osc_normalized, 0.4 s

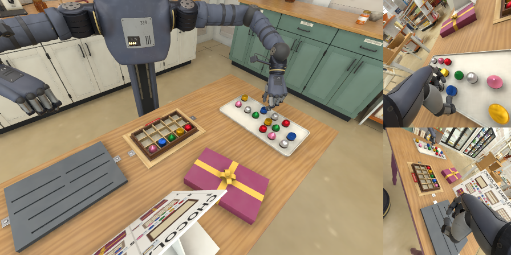R 500 -299 179, 0 0 -100, 50 87 0, 0, tips 17 35 107, 18 58 108, 7 43 74, -10 40 66, -21 39 60. L 497 462 25, 0 0 -100, -92 38 0, 22, tips 17 -21 107, 17 -73 108, 7 -43 74, -9 -40 66, -22 -39 59. Base. Camera 966 -67 515, -64 26 -72, 33 94 4

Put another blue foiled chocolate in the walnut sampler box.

[0.000, 0.000, 0.000, 0.000, 0.000, 0.000, 0.98, 0.000, 0.000, 0.000, 0.000, 0.000, 0.000, 0.000, 0.000, 0.000, 0.000, 0.000, 0.000, 0.000, 0.000, 0.000, 0.014, 0.004, -0.052, 0.000, 0.000, 0.000, 0.57, 0.000, -0.016, 0.000, 0.000, 0.013, 0.000, 0.000, 0.000, 0.000, 0.000, 0.000, 0.000, 0.000, 0.000, 0.000, 0.000, 0.000, 0.000]
